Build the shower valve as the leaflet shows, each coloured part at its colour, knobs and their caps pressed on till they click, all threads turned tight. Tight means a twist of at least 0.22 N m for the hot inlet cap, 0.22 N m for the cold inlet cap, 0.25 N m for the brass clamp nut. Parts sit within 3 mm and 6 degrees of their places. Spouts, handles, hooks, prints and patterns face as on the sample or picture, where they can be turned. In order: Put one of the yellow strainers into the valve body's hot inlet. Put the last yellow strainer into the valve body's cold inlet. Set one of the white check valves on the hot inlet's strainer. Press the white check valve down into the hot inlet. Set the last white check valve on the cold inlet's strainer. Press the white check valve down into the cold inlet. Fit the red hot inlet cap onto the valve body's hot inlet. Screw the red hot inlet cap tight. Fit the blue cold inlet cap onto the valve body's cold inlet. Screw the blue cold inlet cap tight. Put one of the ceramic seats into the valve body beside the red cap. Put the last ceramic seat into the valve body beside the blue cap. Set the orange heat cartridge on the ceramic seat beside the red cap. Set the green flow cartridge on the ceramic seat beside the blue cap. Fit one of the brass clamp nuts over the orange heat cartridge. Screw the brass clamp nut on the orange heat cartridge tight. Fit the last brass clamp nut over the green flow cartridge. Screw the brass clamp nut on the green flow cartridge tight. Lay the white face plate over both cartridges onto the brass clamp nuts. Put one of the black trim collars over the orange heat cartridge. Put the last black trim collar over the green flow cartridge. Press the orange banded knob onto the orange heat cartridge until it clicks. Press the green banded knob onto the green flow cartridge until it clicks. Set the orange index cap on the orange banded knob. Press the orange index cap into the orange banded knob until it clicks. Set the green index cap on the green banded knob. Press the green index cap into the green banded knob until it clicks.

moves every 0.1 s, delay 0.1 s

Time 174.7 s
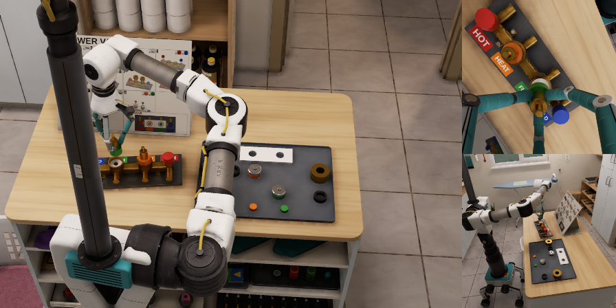C548 R419850570500600500412500453018t500484699i514508699m487507699e499786532

hold
hold
R499500499
Ri486493494m513492495
hold
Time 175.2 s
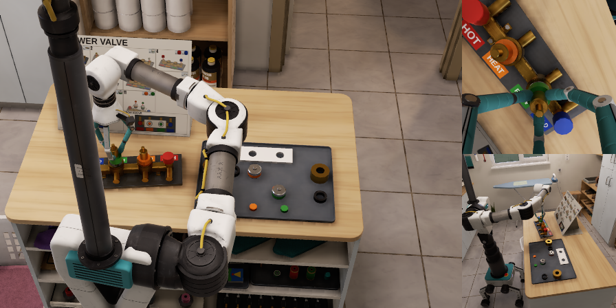C548 R419857570500600500412500453018t500484699i514508699m487507699e499790532

Rt500512496i483491493m516490493
R498500500t500517494i478487490m522487490
R497502500i477487490m523487490
R497503500t500517494
R498504499i477486490m523486490
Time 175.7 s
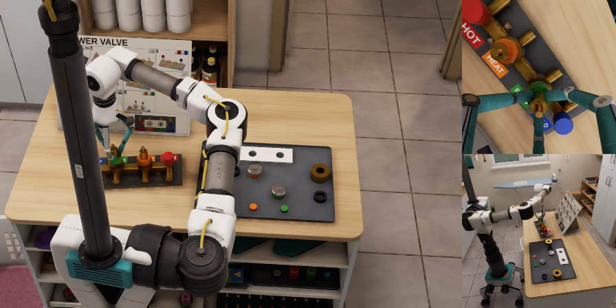C548 R418857570500600500412500453017t500484698i513508699m487507699e499790532

R499504499
R499505499
R499506499
R498508499
R499510499
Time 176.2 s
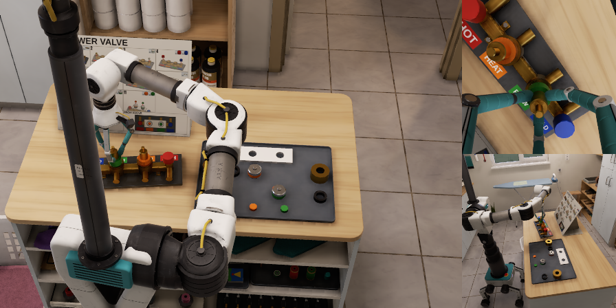C548 R418859570500600500412500453017t500484698i513508699m487507699e499791532

R499513500
R499514500
R499514500
hold
hold
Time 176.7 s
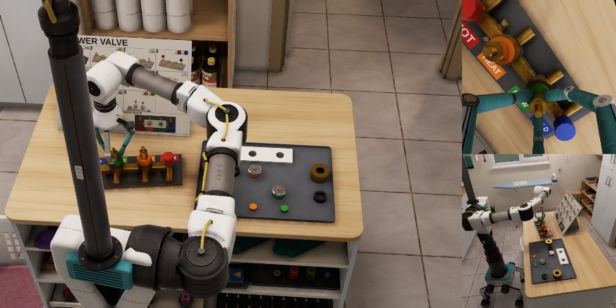C548 R418861570499600501412499453017t500484698i513507698m488506698e499792532

R499507500
R499503500
R499500500
R499498499
R499498499
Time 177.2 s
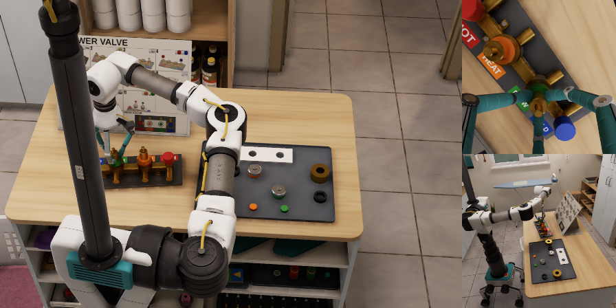C548 R418861570500600500412500453017t500484698i513507698m488506699e499792532

hold
hold
Rt500509498i488493496m512493496
Rt500499500i499500500m501500500
Ri501500500m499500500
Rt500499500i501501500m499501500
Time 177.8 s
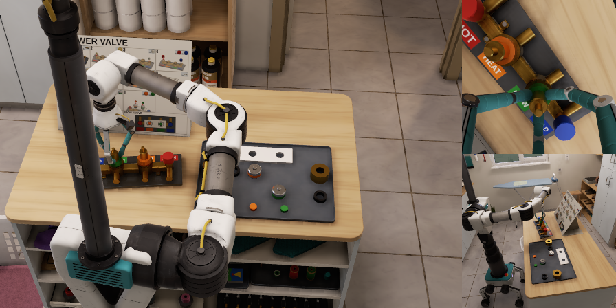C548 R418861570500600500412500453021t500482699i515508699m486507699e499792532

Rt500499499i501501499m499501499
Rt500498500i502501500m498501500
Rt500491500i508504500m491505500
Rt500485501i512507500m486508500
Rt500482501i515509500m484510500
Rt500487500i512507500m488508500
Rt500494500
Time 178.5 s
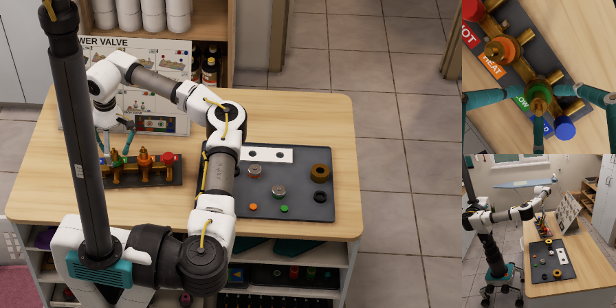C548 R418861570500600500412500453053t500466699i528516699m472516699e499792532

hold
R499496499
R499489499
R501476499500494500500
R505461499500484500500
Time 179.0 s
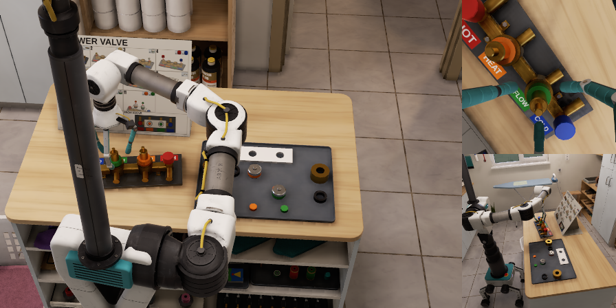C548 R418860570500600500412500453067t500460699i534520699m466520699e499792532

R519455499500469500500
R538460500500454500500
R557474500500444499500
R567490500500439499500
R571502499500437499500
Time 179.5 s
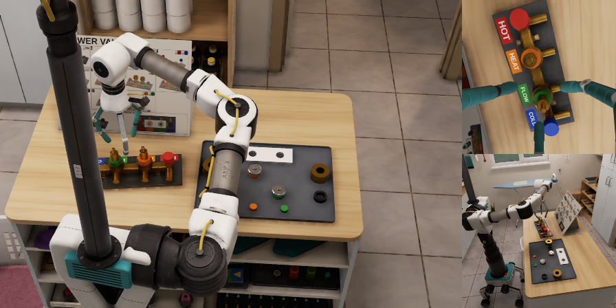C548 R428845570500600500441500419067t500460699i535520699m465520699e508785530

R571510499500437500500
R571516500500436500500
R569520500500436500500
R568524500500436499500
R566527500500437499500
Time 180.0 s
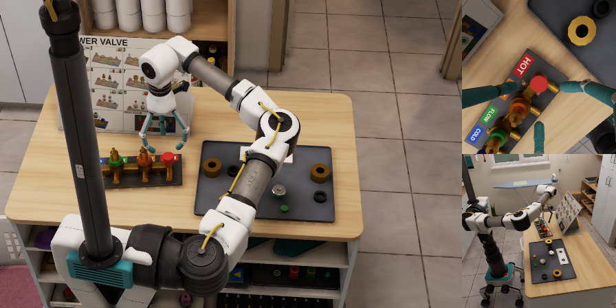C548 R458849571499600500527500404067t500460699i535520699m465520699e532790522

R563529500500437499500
R558532499500436499500
R547531499500437499500
R532528499500439500500
R517520500500451500500
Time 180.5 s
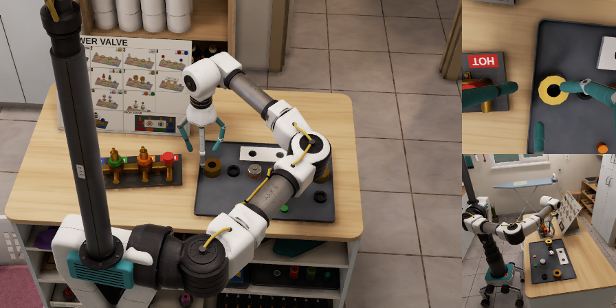C548 R484862572500600500592500462067t500460699i535520699m465520699e549798512

R506511500500469500500
R501504499
hold
hold
hold
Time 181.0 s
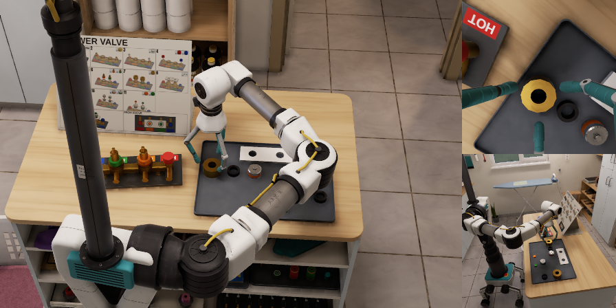C548 R489867573500600500600500505067t500460699i535520699m465520699e551801509

R498506500
R498512500
R498516499
R499513499
R499507499
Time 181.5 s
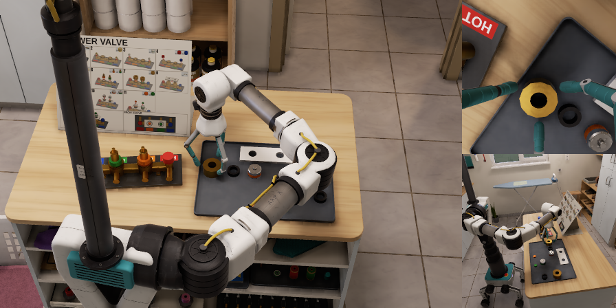C548 R489871573500600500600500505067t500460699i535520699m465520699e551802510

R499503499
hold
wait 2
Rt500502500i498499500m502499500
Rt500505500i496498500m504498500
hold
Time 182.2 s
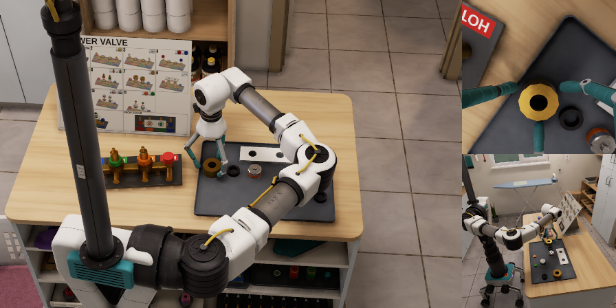C548 R489873573500600500600500505066t500460699i534520699m466520699e551804509

Rt500505500i496498500m504497500
Rt500504500i496498500m504497500
Rt500504500i496498500m504497500
Rt500504500i496498500m500500501
Rt500501500i499499500m502499500
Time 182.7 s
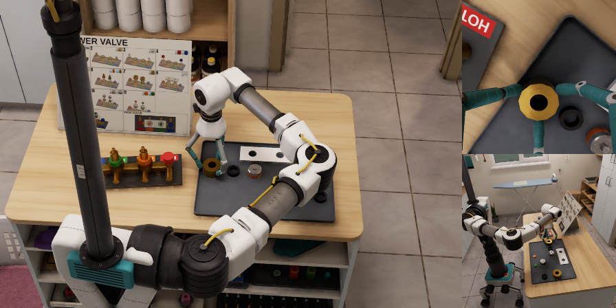C548 R489873573500600500600500505053t500468699i528517699m470517700e551804509

Rt500505499i493496499m508495498
Rt500509498i488492497m514492496
R499498499500499500500t500511497i486491496m515491496
R499493499500494500500m514492496
R498487499500485500500t500510498
R495476500501472500500
R490467499500460500500
R480457500500452500500
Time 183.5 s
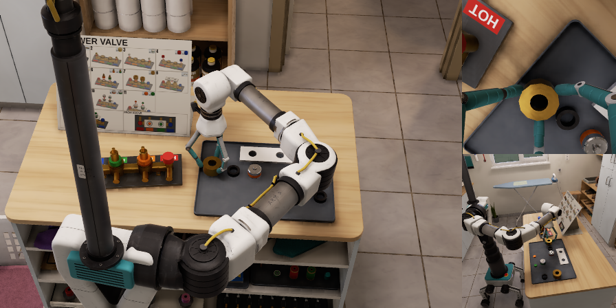C548 R489870573500600500598500519050t500469699i527516699m472516699e551802509

R469451499500449499500
R457451500500449500500
R449454499500449500500
R443461499500449500500e464479524
R439467499500448500500e460480524
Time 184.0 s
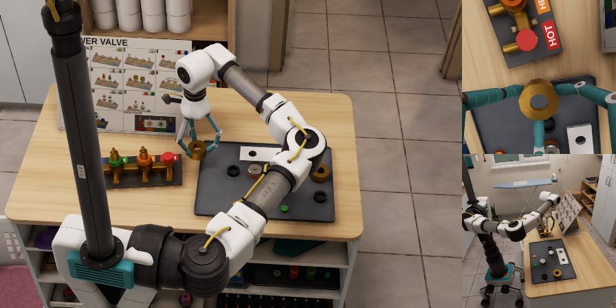C548 R476852572500600500563500578050t500469699i527516699m472516699e543794516

R436472499500448500500
R435478499500448500500
R437486500501449500500
R443494500501449500500
R458503499501450500500
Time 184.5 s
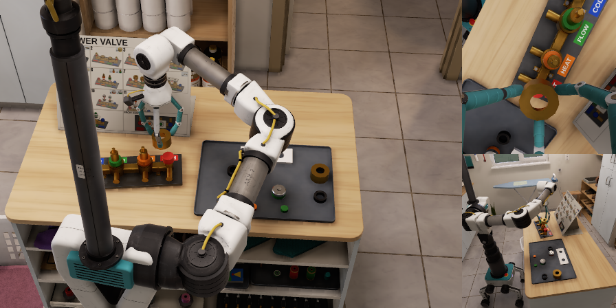C548 R451841572500600499493501600050t500469699i527516699m472516699e524787525

R473509499500454500500
R488509499500468500500
hold
hold
hold
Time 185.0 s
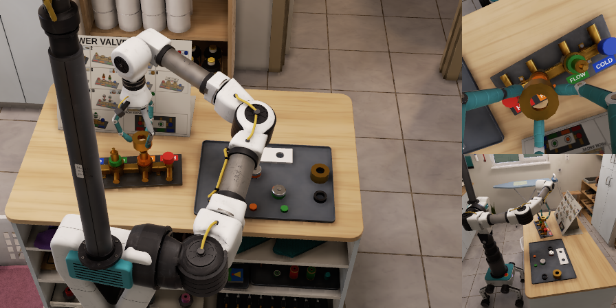C548 R439844572500600500441500581050t500469699i527516699m473516699e515788528

hold
R498500499
R498502498500500500500t500511498i485492496m515491497
R498504498
R498508498m515491496
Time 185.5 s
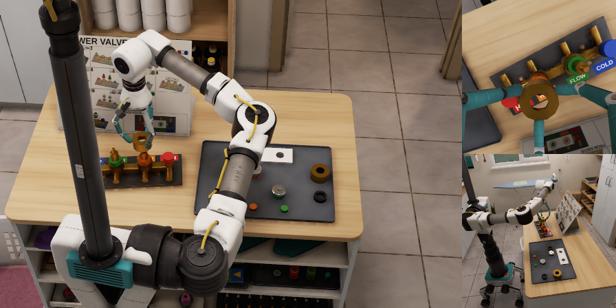C548 R439844571500600500440500580050t500469699i527516699m472516699e515788529

R499518499i485491496
R499528499
R499529499
R498525499
R498520499
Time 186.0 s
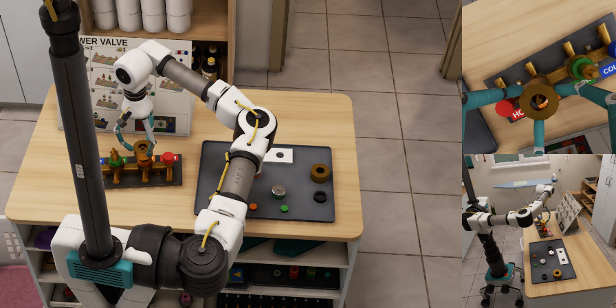C548 R439854571500600500440500580050t500469699i527516699m473516699e516793529

R499519499
R499515499
R499511499500504500500
R498504499500524500500
R498501499500548500500
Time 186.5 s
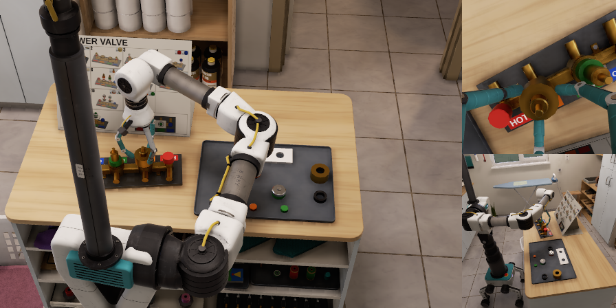C548 R439861571500600500442500581050t500469699i527516699m473516699e517797529

R498499499500567500500
R498500499500575500500
R498499499500578500500
R498499499500578500500
R498499500500579500500
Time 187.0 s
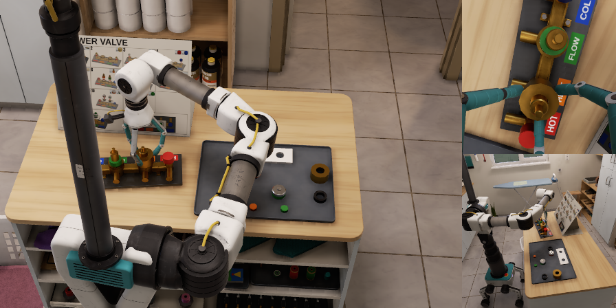C548 R439861571500600500532500595050t500469699i527516699m473516699e517797529

R499499500500578500500
R499499500500578500500
R499499500500578500500
R499500499500578500500
R499500499500578500500
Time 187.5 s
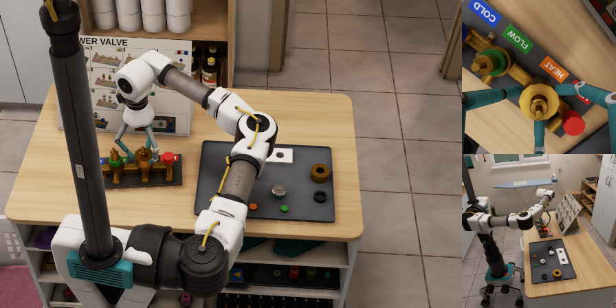C548 R439861571500600500599500513050t500469699i527516699m473516699e517797529

R499499499500578499500m514489496
R499499499500579499500
R499499499500579499500
R499499499500578500500
R499499499500578500500
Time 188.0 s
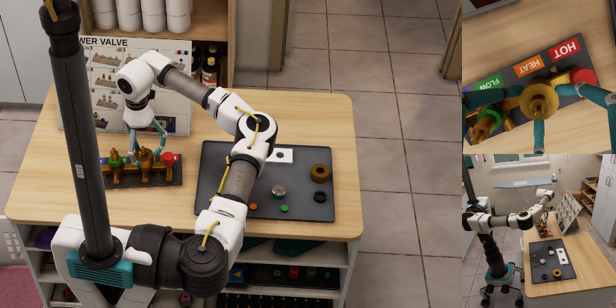C548 R439861571500600500555500416050t500469699i527516699m473516699e517797529

R499499499500578500500
R499499499500578500500
R499499499500578500500
R499499499500578500500
R499500499500578500500
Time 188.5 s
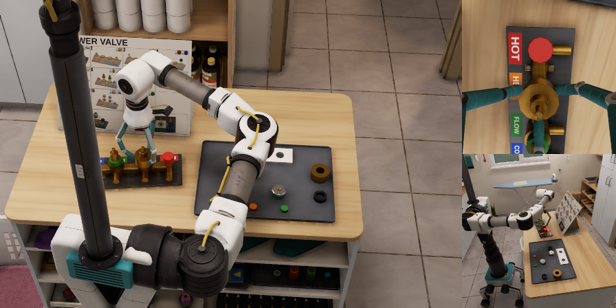C548 R439861571500600500450500414050t500469699i527516699m473516699e517797529

R499500499500578500500
R499499499500579500500
R498499499499579500500
R498499499499574500500
R498499499500553500500
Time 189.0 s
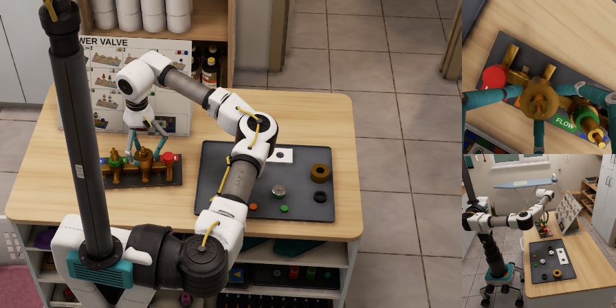C548 R439861571500600500400500508050t500469699i527516699m473516699e517797529

R499499499500529500500
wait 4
R499500499t500506499i492496498m507495498
Rt500499500i500500501m500500501
Ri501500500m499500500
Rt500498500i501501500m499500500
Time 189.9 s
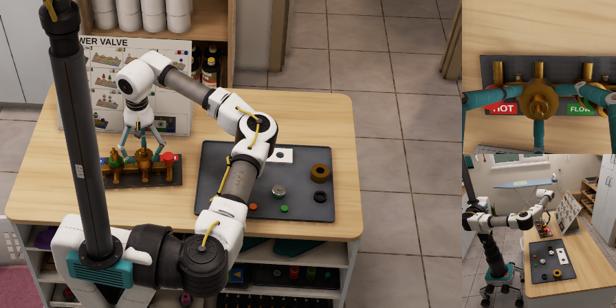C548 R439861571500600500409500542053t500467699i528517700m471516700e517798529

Rt500498500i502501499m499501499
R498499499t500497500i502501500m498501500
Ri502501500m498501500
Rt500498500i502501500m498501500
R499499499500487500500
R499499499500464500500m499501500
R499499500500441500500
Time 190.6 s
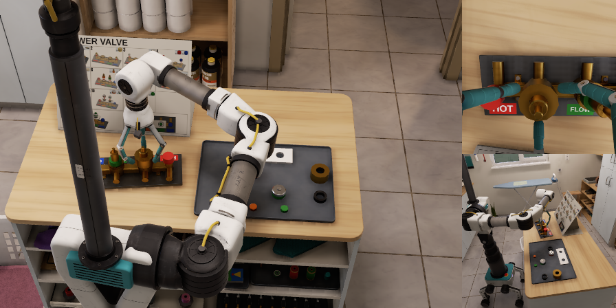C548 R439862571500600500408500540060t500463699i532519699m468518699e517798529

R499499500500428500500
R499499500501423500500
R499499499501422500500
R499499499501422500500
R498499499500422499500
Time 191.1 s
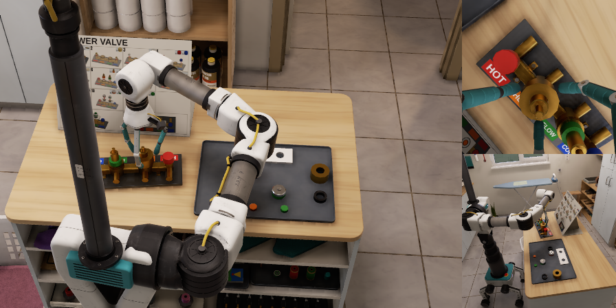C548 R439862571499600500414500449061t500463699i532519699m468518699e517798529

R498499499500422499500
R498499499500422500500
R499499499500422500500
R500499499500422500500
R499499499500422500500
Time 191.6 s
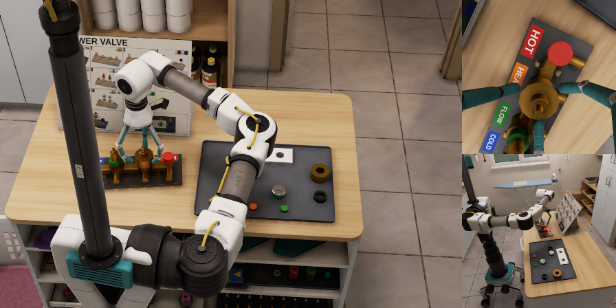C548 R439862571500600500508500400061t500463699i532519699m468518699e517798529

R499498499500422500500
R499498499500422500500
R499499499500422500500
R499499499500422500500
R499499499500422500500
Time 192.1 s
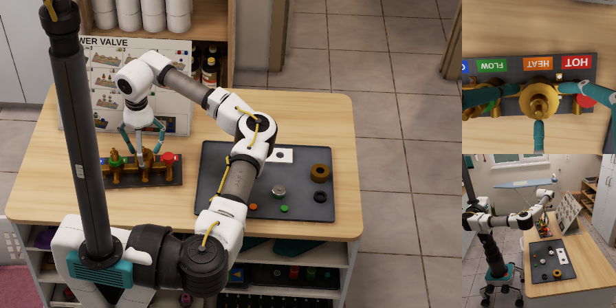C548 R439861571500600500593500463061t500463699i532519699m468518699e517798529

R499499500500422500500
R499499500500422501500
R499499500500422501500
R498499499500422500500
R498499499500422500500
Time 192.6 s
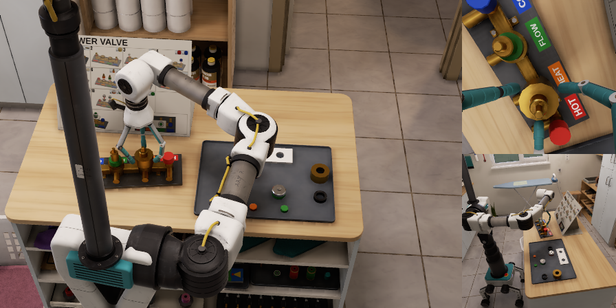C548 R439861571500600500574500567061t500463699i532519699m468518699e517798529

R498499499500422500500
R499499499500422500500
R499499499500422500500
R499499499500435500500
R499499499500459500500
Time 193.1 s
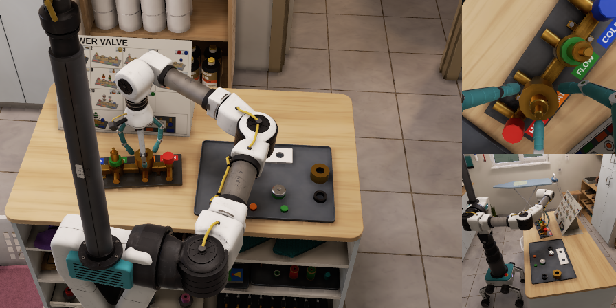C548 R439861571500600500472500596061t500463699i532519699m468518699e517798529

hold
R499499499
hold
hold
Rt500504500i496498500m504498500
hold
